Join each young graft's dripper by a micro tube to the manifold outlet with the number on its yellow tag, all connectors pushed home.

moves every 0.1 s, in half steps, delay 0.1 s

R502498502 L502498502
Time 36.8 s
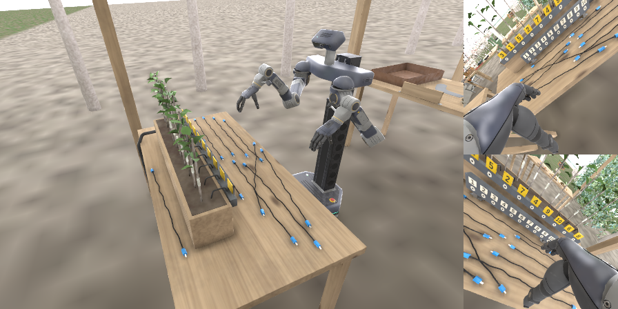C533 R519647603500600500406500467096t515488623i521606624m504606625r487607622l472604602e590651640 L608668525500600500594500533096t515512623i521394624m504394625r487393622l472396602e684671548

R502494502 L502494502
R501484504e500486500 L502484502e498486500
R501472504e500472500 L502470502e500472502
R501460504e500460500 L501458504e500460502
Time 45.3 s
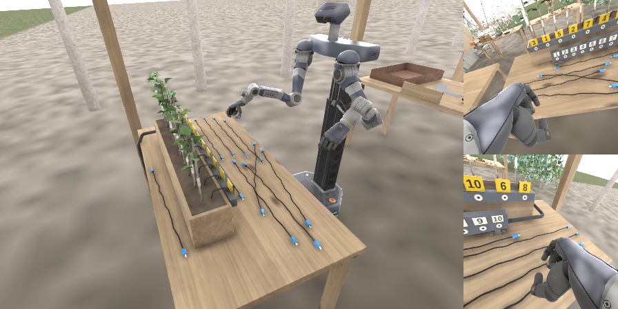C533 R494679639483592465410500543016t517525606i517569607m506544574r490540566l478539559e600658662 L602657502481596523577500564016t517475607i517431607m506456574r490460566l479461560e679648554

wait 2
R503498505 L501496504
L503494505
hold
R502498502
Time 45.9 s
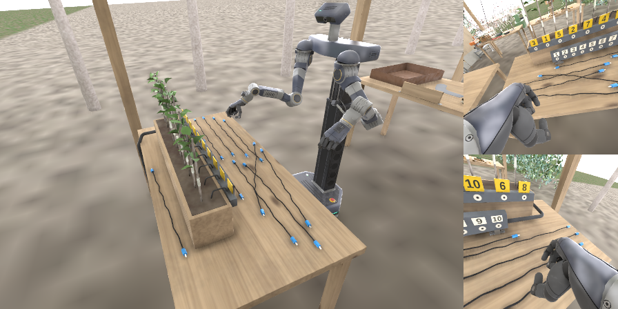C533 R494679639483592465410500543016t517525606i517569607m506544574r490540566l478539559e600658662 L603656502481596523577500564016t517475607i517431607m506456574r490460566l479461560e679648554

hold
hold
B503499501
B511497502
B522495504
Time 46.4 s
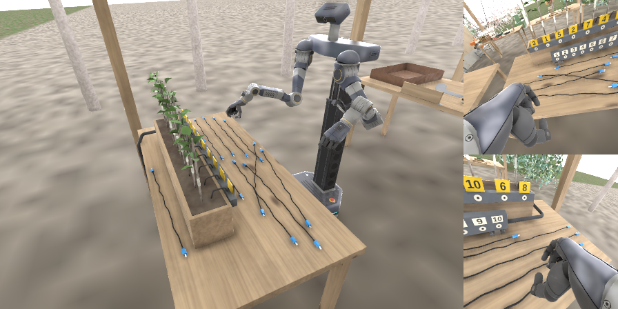C533 R493678639483592465410500543016t517525606i517569607m506544574r490540566l478539559e598658662 L602656502481595523577500564016t517475607i517431607m506456574r490460566l479461560e677648553

B533492507
B542490509
B548489509
B551488510
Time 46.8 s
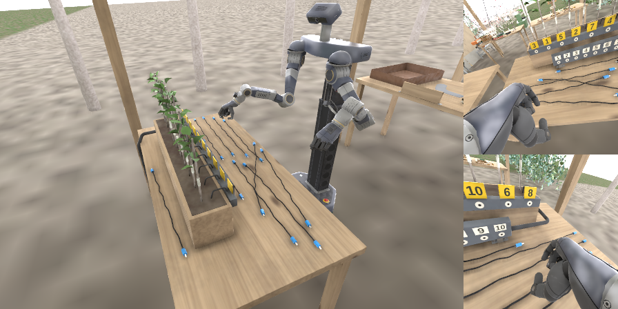C533 R472679632484592464408500540016t517525606i517569607m506544574r490540566l478539559e580658658 L585656498481596522575500566016t517475607i517431607m506456574r490460566l479461560e662648552

B550488510
B547489510
B541490508
B533492507
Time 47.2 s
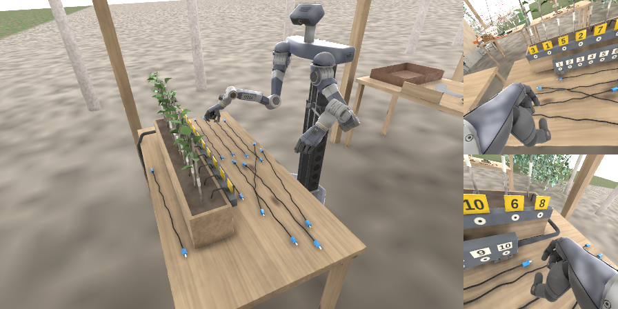C533 R452679624485592464407500538016t517525606i517569607m506544574r490540566l478539559e559658654 L569656493480596522573500568016t517475607i517431607m506456574r490460566l479461560e645648550

B523495505
B512497502
hold
hold
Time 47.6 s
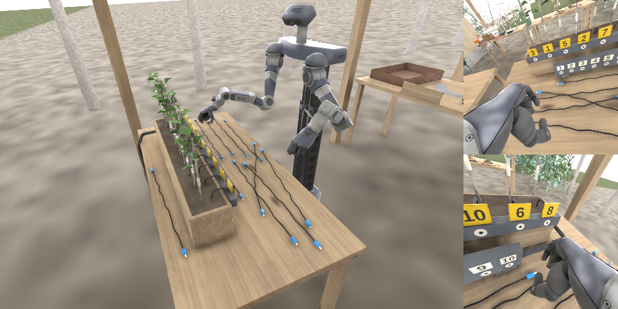C533 R449679622486592464407500537016t517525606i517569607m506544574r490540566l478539559e553658652 L566656493480596522573500568016t517475607i517431607m506456574r490460566l479461560e639648549

hold
hold
hold
hold
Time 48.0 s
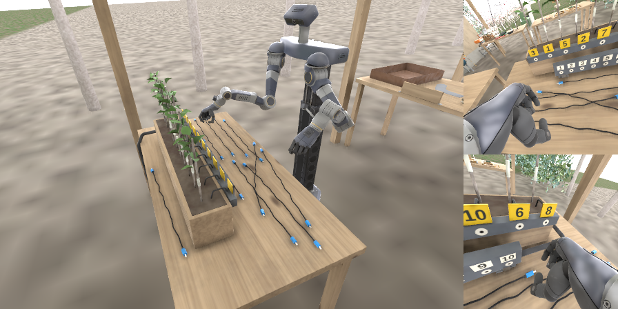C533 R448679623486592464407500537016t517525606i517569607m506544574r490540566l478539559e553658652 L566656493480596522573500568016t517475607i517431607m506456574r490460566l479461560e639648549

hold
hold
hold
R504504503t500499500i500501500
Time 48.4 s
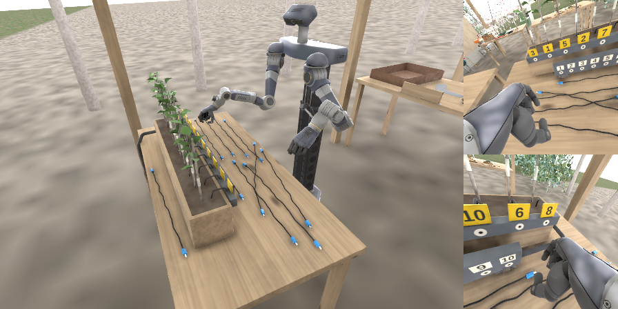C533 R449679623485592464407500537016t517525606i517569607m506544574r490540566l478539559e553658652 L566656493480596522573500568016t517475607i517431607m506456574r490460566l479461560e639648549

R503532505t500497500i500503500
R507560507
R509566508
R507560507
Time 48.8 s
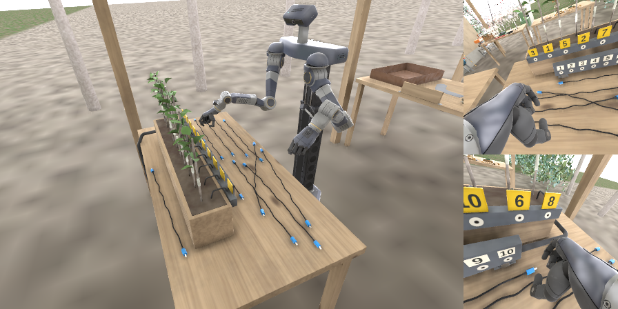C533 R450690623486592464407500537020t517523606i517572607m506544574r490540566l478539559e555662656 L566656493480596522573500568016t517475607i517431607m506456574r490460566l479461560e639648549

R505552505
R503544505500498500500
R502526502
hold
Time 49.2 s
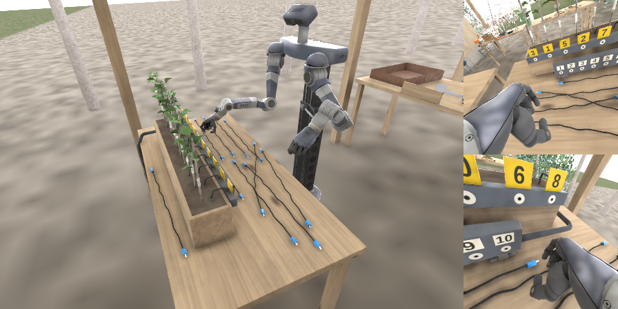C533 R450699624486592464407500536020t517522606i517572607m506544574r490540566l478539559e556664659 L566656493480596522573500568016t517475607i517431607m506456574r490460566l479461560e639648549

hold
hold
R486516489
R470532476
R468536475
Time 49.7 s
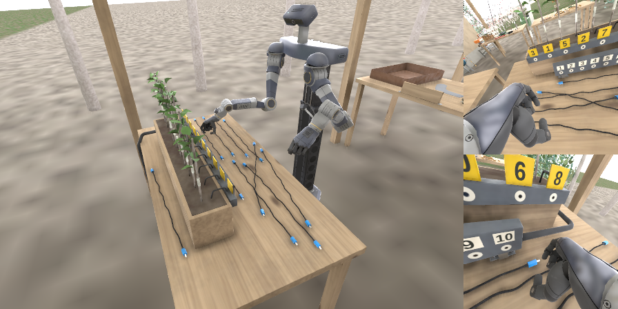C533 R447703621486592464407500536020t517522606i517572607m506544574r490540566l478539559e553662658 L566656493480596521573500568016t517475607i517431607m506456574r490460566l479461560e639648549

R477534483
R487530491
R496526497498498500500
R501516504498486500500
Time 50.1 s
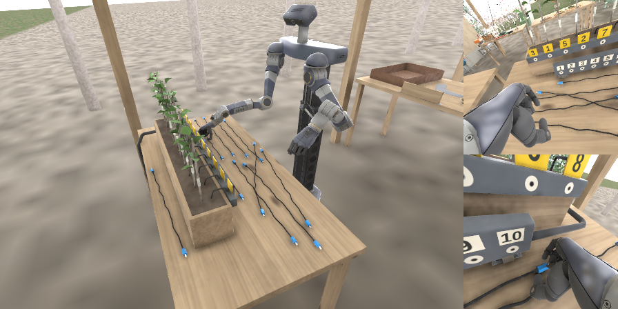C533 R443710618487592463406501535020t517522606i517572607m506544574r490540566l478539559e549660657 L566656493480596522573500568016t517475607i517431607m506456574r490460566l479461560e639648549

R504506509500474502500
R506500511500468502500
R506500513500466500500
R504498511500468500500
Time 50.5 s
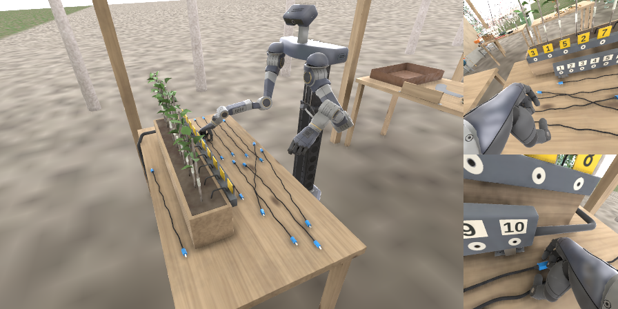C533 R445711619495592461401500514020t517522606i517572607m506544574r490540566l478539559e548663661 L566656493480596522573500568016t517475607i517431607m506456574r490460566l479461560e639648549

R504498511500468500500
R504498509500466500500
R504496509500466502500
R504498511498468500500e480496508
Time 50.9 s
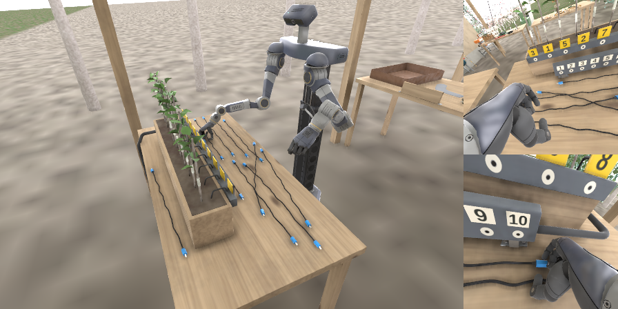C533 R446711621504592462401500489020t517522606i517572607m506544574r490540566l478539559e545663665 L566656493480596522573500568016t517475607i517431607m506456574r490460566l479461560e639648549

R502498511498468500500e475492505
R500500508500466500500
R500502508500468500500
R499508506500482500500
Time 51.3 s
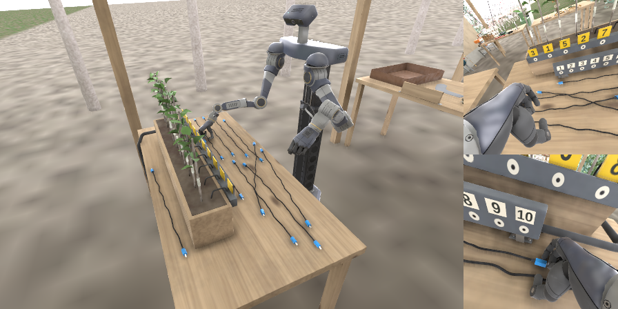C533 R446711622513592463405500468020t517522606i517572607m506544574r490540566l478539559e539662667 L566656493480596522573500568016t517475607i517431607m506456574r490460566l479461560e639648549

R501514504500494500500
R502512502
hold
Rt499500501
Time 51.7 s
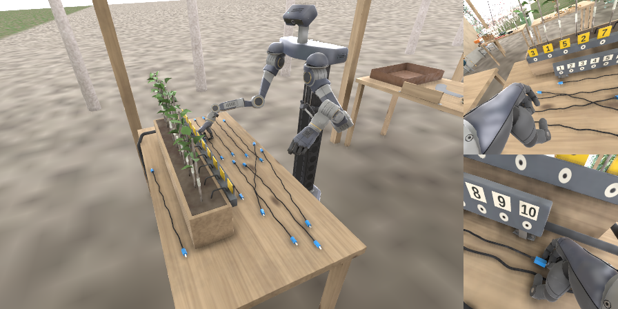C533 R446713623515592464407500462020t517523605i517572607m506544574r490540566l478539559e538661667 L566656493480596522573500568016t517475607i517431607m506456574r490460566l479461560e639648549

hold
Rt500503501i500496500
R502502502t500504501i500495500
hold
Ri501495500
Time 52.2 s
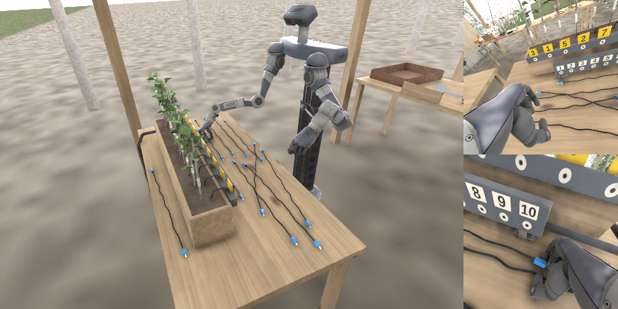C533 R446713623515592464407500462016t518525606i517568607m506544574r490540566l478539559e538661667 L566656493480596522573500568016t517475607i517431607m506456574r490460566l479461560e639648549

Rt500503500i501495500
hold
Rt500503500i500495500
R502500500t500503500i500495500
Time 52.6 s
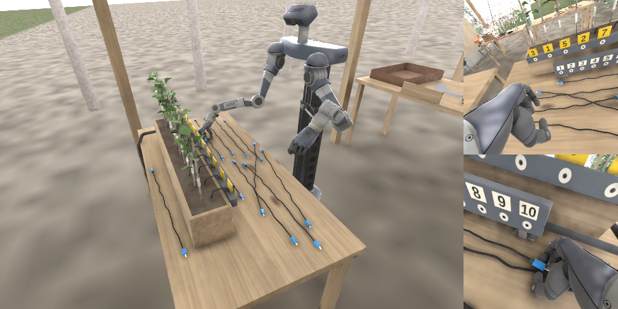C533 R446713623515592464407500462011t518527606i518563608m506544574r490540566l478539559e538661667 L566656493480596522573500568016t517475607i517431607m506456574r490460566l479461560e639648549

Rt499503501i500495500
Rt500504501i501495500
Rt500504501i501495500
R502502502t500502500i500498499
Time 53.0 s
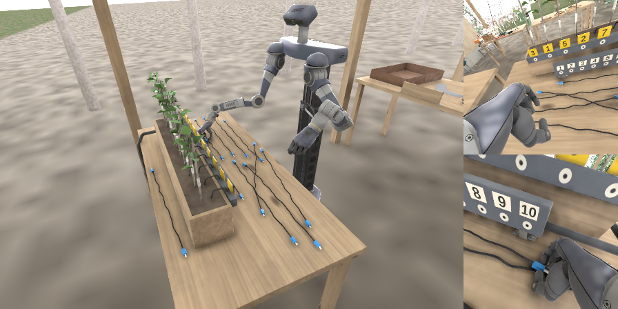C533 R446713623515592464407500463006t518530607i519558609m506544574r490540566l478539559e538661667 L566656493480596522573500568016t517475607i517431607m506456574r490460566l479461560e639648549

Rt500504498i500495497m500500498r500500498l501501499
Rt500505498i501495497m500500497r500500497l501501498
hold
Rm500500498r500500498
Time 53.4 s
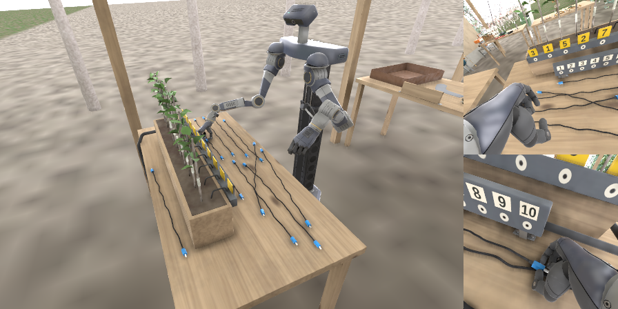C533 R446713623515592464407500463004t518532606i519558608m506544572r490540564l479540557e538661667 L566656493480596522573500568016t517475607i517431607m506456574r490460566l479461560e639648549

Rm500500498l500500499
hold
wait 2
R502502502
R501496506
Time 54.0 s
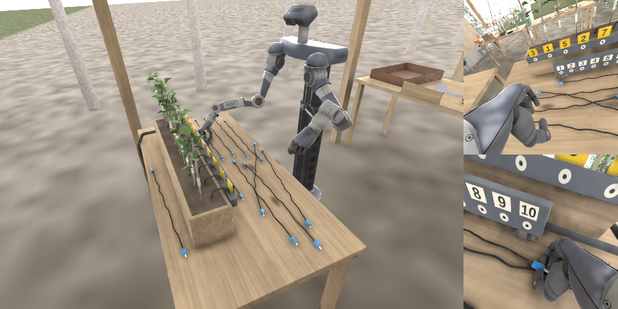C533 R446713623515592464407500463004t518532607i519558608m506544570r490540563l479540556e538661667 L566656493480596522573500568016t517475607i517431607m506456574r490460566l479461560e639648549

R498488512
R492480529
R487476546t500504498i501493497m500500499r500501499l500500499
R479478565
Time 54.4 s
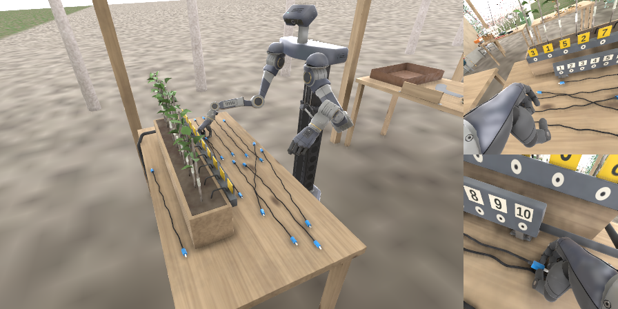C533 R444709630515592464407500462003t518533607i519558608m506544569r490541562l479540556e537661669 L566656493480596522573500568016t517475607i517431607m506456574r490460566l479461560e639648549

R473484578t500506497i501492496m500500498r500501498
R467488587m500500497r500500497l500501498
R464494591r500500497l501501498
R461498596m500500497l501501498
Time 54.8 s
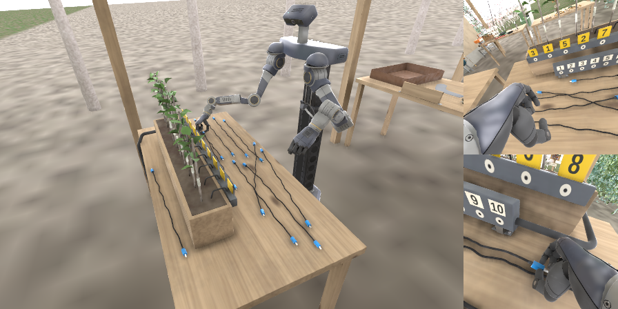C533 R436707649515592464407500463003t518533607i518558608m506544567r490541559l479541554e530659674 L566656493480596522573500568016t517475607i517431607m506456574r490460566l479461560e639648549

R461500598m500500497r500501497l500501498
R461498598
R459500596
R461502594m500501499r500501498l500500499
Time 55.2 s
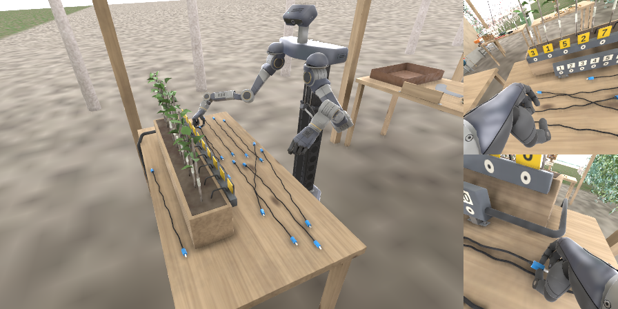C533 R427707670515592464407500462003t518533607i518558608m506544564r490542557l478541552e519653684 L566656493480596522573500568016t517475607i517431607m506456574r490460566l479461560e639648549

R464502589t500508496i502491495
R467506577t500509495i502490494m500501499
R470512561t500510494i502488493
R479514545t501512493i503487492
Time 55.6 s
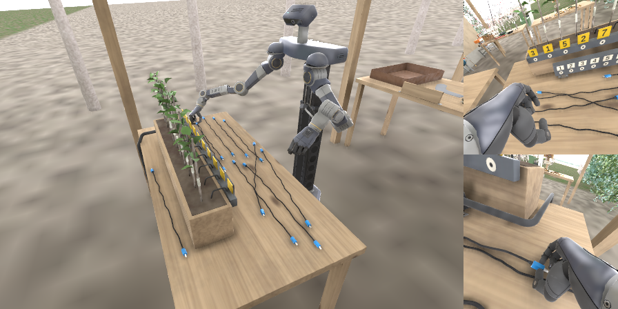C533 R419709686515592464407500462003t518533607i518558608m506545563r490543556l478541551e508642699 L566656493480596522573500568016t517475607i517431607m506456574r490460566l479461560e639648549

R493510525t501513493i503486492
hold
Rt500509495i502489494l500501499
Rt500505497i502493496
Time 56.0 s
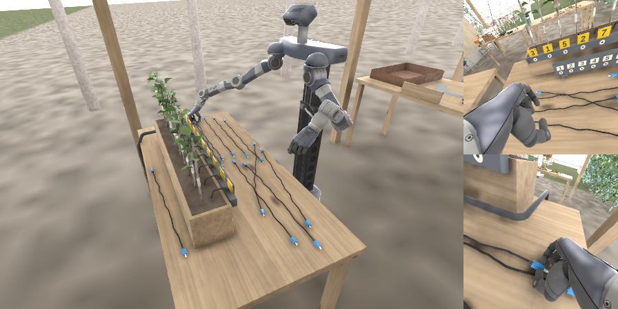C533 R419711688515592464407500463003t518533607i518558609m506545563r490543556l478542551e505637705 L566656493480596522573500568016t517475607i517431607m506456574r490460566l479461560e639648549

hold
hold
hold
hold
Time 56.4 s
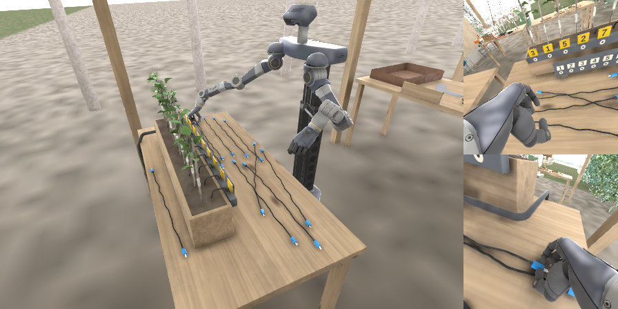C533 R419711687515592464407500463004t518533607i519558609m506545563r490543556l478542550e505637705 L566656493480596521573500568016t517475607i517431607m506456574r490460566l479461560e639648549

R504498499
hold
hold
hold
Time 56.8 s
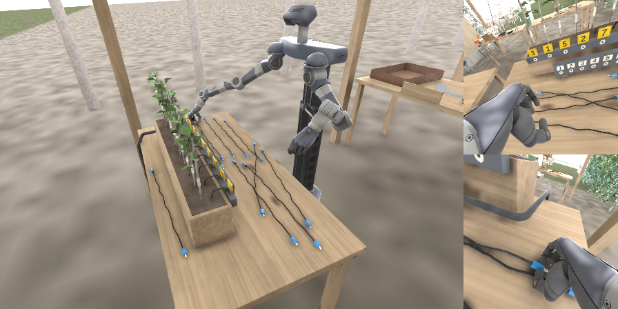C533 R419711687515592464407500463004t518533607i519558609m506545563r490543556l478542550e505638705 L566656493480596521573500568016t517475607i517431607m506456574r490460566l479461560e639648549

Rt500503499i500496498
Rt500501500i500499500
Rt500498500i500502500
Rt500497500i500503500
Rt500495501i500504500
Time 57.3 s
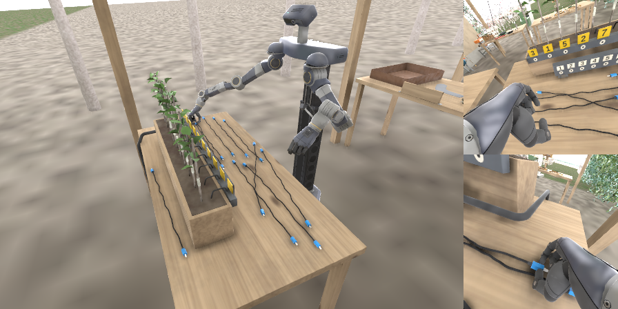C533 R419711687515592464407500463007t518531607i519560609m506545563r490543556l478542550e505638705 L566656493480596521573500568016t517475607i517431607m506456574r490460566l479461560e639648549

Rt499492500i499509500m500499503r500499502l500499502
Rt499495500i498508499m500499507r500497503l500499503
Rt499498499m500498507r500498506l500499504
Rm500499507r500499504l501498506
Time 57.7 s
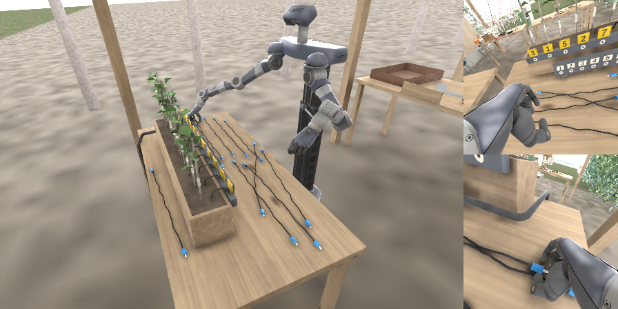C533 R419711687515592464407500463016t517525607i518568608m506543569r490540559l478541553e505638705 L566656493480596521573500568016t517475607i517431607m506456574r490460566l479461560e639648549

Rm500500505r500500503l501499503
R504486501r500500502l501499502
R504468501r500500502l500500502
R506454501m500500501r500500502
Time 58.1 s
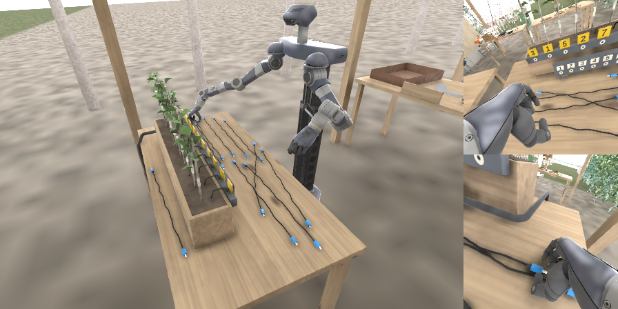C533 R419708687515592464407500463016t517525607i517569608m506543573r490540563l478540557e507640701 L566656493480596521573500568016t517475607i517431607m506456574r490460566l479461560e639648549

R504448501r500500502
R504460501r500500502l501500501
R504482501500500500500r500500502
Rl501499501
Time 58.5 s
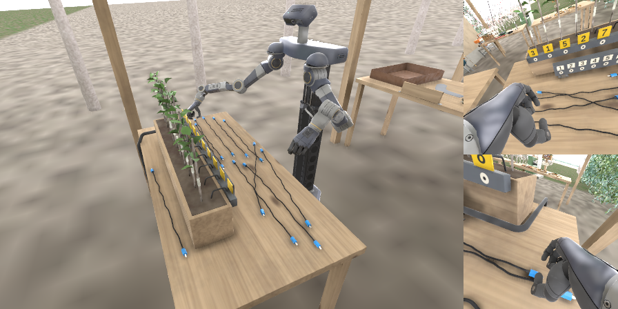C533 R419700687514592464407500463016t517525607i517569608m506543574r490540565l479540559e508643697 L566656493480596522573500568016t517475607i517431607m506456574r490460566l479461560e639648549

hold
hold
R502498502
hold
R500498502
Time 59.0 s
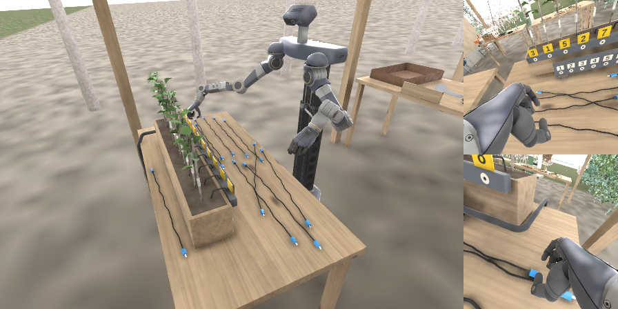C533 R419700687515592464407500463016t517525607i517569608m506543574r490540566l479539560e508643697 L566656493480596522573500568016t517475607i517431607m506456574r490460566l479461560e639648549

hold
hold
hold
R510468512500504500500e506508481 L479514524500504500500
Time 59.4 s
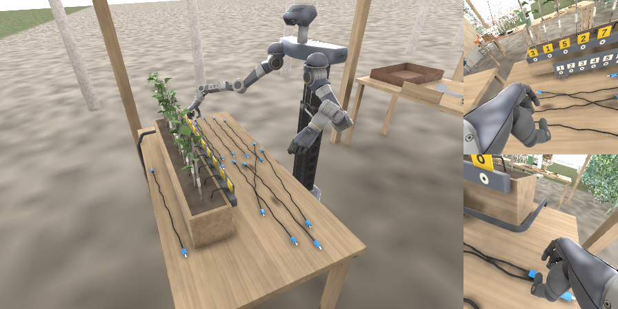C533 R419700687515592464407500463016t517525607i517569608m506543574r490540566l479539560e508642698 L566656493480596521573500568016t517475607i517431607m506456574r490460566l479461560e639648549

R518434522502508500500 L456532547502506502500
R523416527504510501500 L444542558504508503500
R525408527502510500500 L441544564504508503500
R526408532502510500500 L436546567502508502500
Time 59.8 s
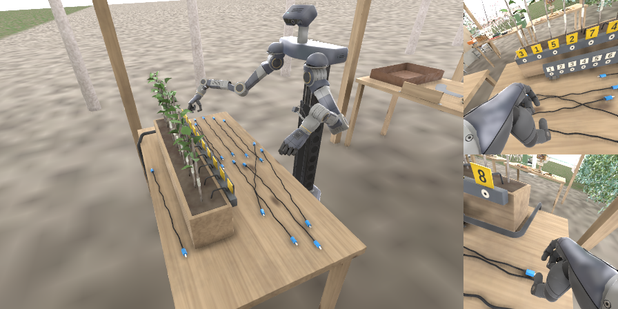C533 R423683692511593465405500469016t517525607i517569608m506543574r490540566l479539560e511647691 L554665504480595525577500564016t517475607i517431607m506456574r490460566l479461560e634655554

R530416536502510500500 L436546569504508503500e477528524
R536428546502510500500 L436546567504510503500e479524522
R543440553502510498500 L438546565504508503500e475524522
R551456563502510498500 L438546567502508502500
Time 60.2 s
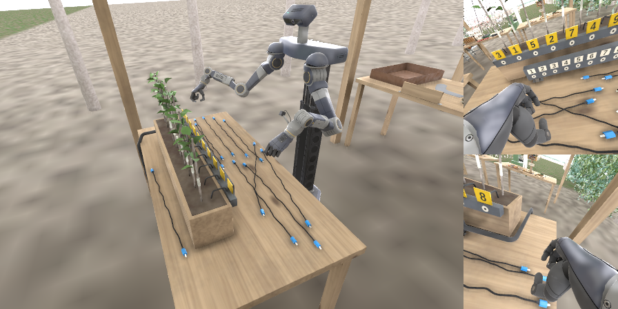C533 R432666703507594466402500478016t517525607i517569608m506543574r490540566l479539560e512648691 L538676521480594529581499559016t517475607i517431607m506456574r490460566l479461560e629661560

R558468570502510500500 L438546567502508502500
R561476575504510501500 L438546565504510503500
R562480577504510501500 L439546564504508503500
R562482579502510500500 L446548557502506502500e477512514
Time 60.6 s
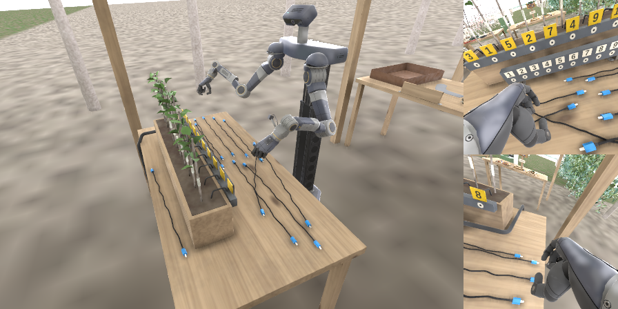C533 R445661720504595468401499487016t517525607i517569608m506543574r490540566l479539560e514651695 L524687535480593532585500553016t517475607i517431607m506456574r490460566l479461560e623666565

R562482577502510498500e501500527 L454548548502506502500
R561482573502508498500e499498526 L469548535502506502500
R556484568502508500500 L481546523
R543488551502506500500 L492534511
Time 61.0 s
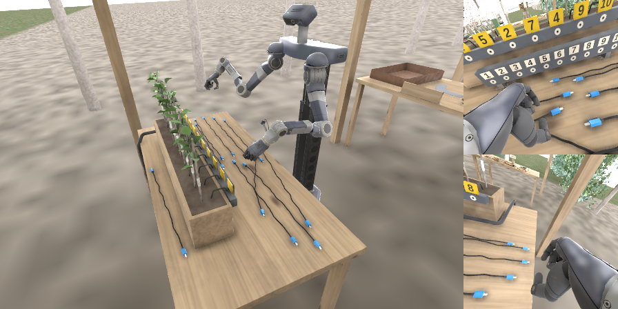C533 R456658734502595470400499493016t517525607i517569608m506543574r490540566l479539560e515651701 L518696542481592533587500550016t517475607i517431607m506456574r490460566l479461560e620668568

R528490534502504500500 L499522504
R513494515 L502510500
L502504498
hold
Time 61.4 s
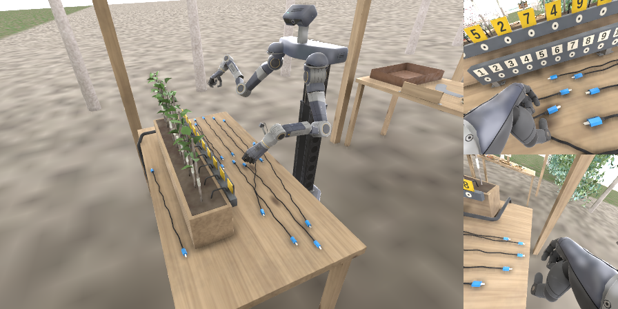C533 R459657738501595470400499495016t517525607i517569608m506543574r490540566l479539560e515651704 L517700542481592533586500550016t517475607i517431607m506456574r490460566l479461560e620668569

hold
hold
hold
L502498498
hold
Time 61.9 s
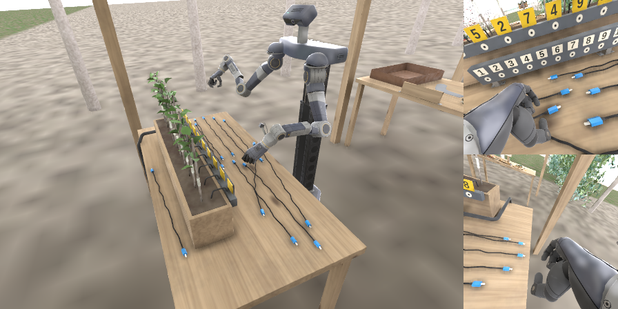C533 R459657738501595470400499494016t517525607i517569608m506543574r490540566l479539560e515651704 L517699542481592533586500550016t517475607i517431607m506456574r490460566l479461560e620668569

hold
hold
L482526511
L462550519502498500500
L466554520
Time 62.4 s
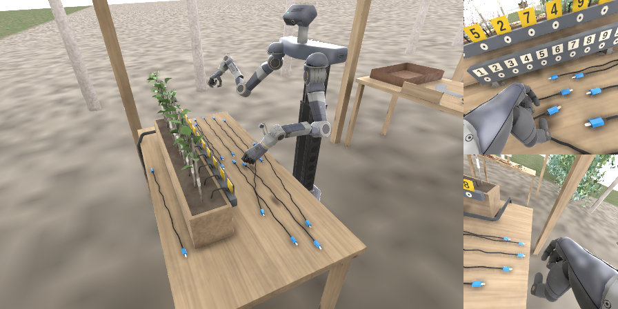C533 R459657738501595470400499494016t517525607i517569608m506543574r490540566l479539560e515651704 L514703543481592534586500550016t517475607i517431607m506456574r490460566l479461560e617669569

R502500498 L479546512500498502500
L493536505
L502526500
R504498501 L504512501
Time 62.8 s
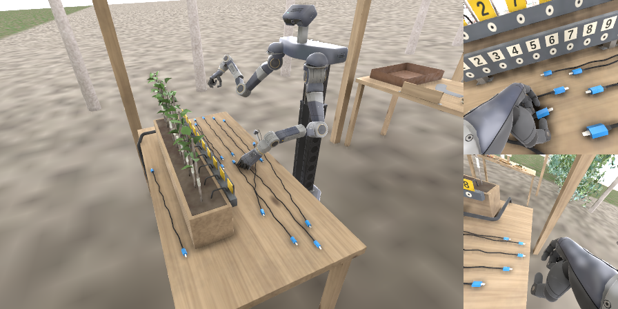C533 R459657738501596470400499494016t517525607i517569608m506543574r490540566l479539560e515651703 L510713545480592534586500551016t517475607i517431607m506456574r490460566l479461560e616669571

hold
L502504500
hold
hold
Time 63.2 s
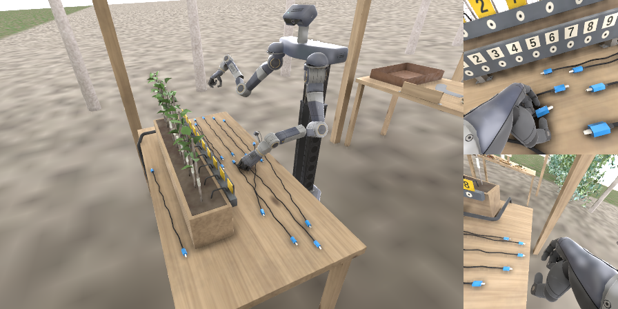C533 R459657738501595470400499494016t517525607i517569608m506543574r490540566l479539560e515651704 L510713545480592533586500551016t517475606i517431607m506456574r490460566l479461560e616669571

L502502500t500496501i501504501
L502500500
Li501505500
Lt500497500i500505500
Li500505500
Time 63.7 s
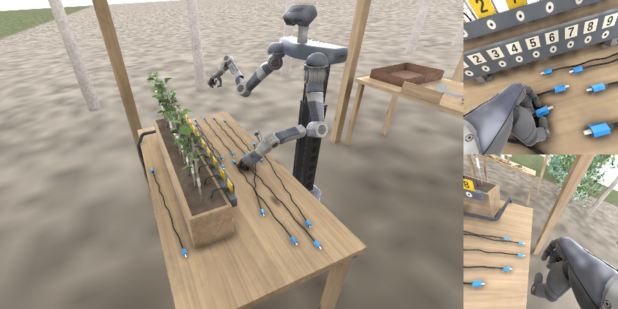C533 R459657738501595470400499494016t517525607i517569608m506543574r490540566l479539560e515651704 L510713545480592533586500551010t518472606i518436608m506456574r490460566l479461560e616669571

Lt499498500i500505500
Lt500497500i501505500
L502500500t499499500i500501500
L502494500500498500500t500496498i501504497m500500499r500500499l500500499
